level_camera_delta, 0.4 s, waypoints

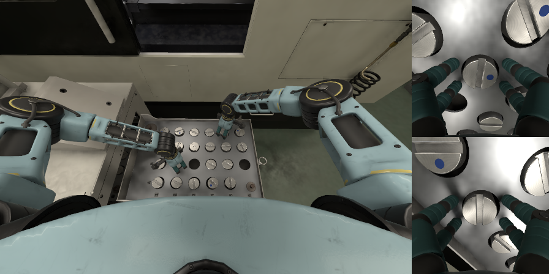R 103 658 385, 0 100 0, -50 0 -87, 56, tips 19 -36 131, 19 36 131, -19 36 131, -19 -36 131. L -142 658 202, 0 100 0, -61 0 79, 55, tips 19 36 131, 19 -35 131, -19 -35 131, -19 36 131. Base. Head 0 62. Camera 698, 0 88 47, 100 0 0

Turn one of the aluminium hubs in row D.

R501503500500500500489t500506500i500495500m500495500r500505500 L500503500500500500489t500494500i500505500m500505500r500495500 B500500500
